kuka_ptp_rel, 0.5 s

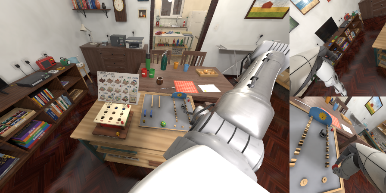R joints 5 108 -92 127 0 -56 167, 174 -642 63, -8 -2 -100, 20 -98 0, 3, tips 16 36 133, 17 63 135, 7 48 71, -11 36 71. L joints 119 128 -87 132 -86 84 -137, 353 418 492, -1 0 -100, -97 -26 1, 104, tips 9 10 133, 25 -112 135, 6 -113 135, -11 -113 131. Torso joints 793. Base. Head -42 42. Camera 113 -56 718, 55 -50 -67, -67 -74 0

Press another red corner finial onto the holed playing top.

R: PTP_REL {A1 1.03, A2 2.47, A3 1.01, A4 2.52, A5 2.30, A6 -0.09, A7 -2.00}
R: GRIP(0.0)
L: PTP_REL {A1 -0.02, A2 0.05, A3 -0.05, A4 -0.03, A5 -0.02, A6 -0.05, A7 -0.07}
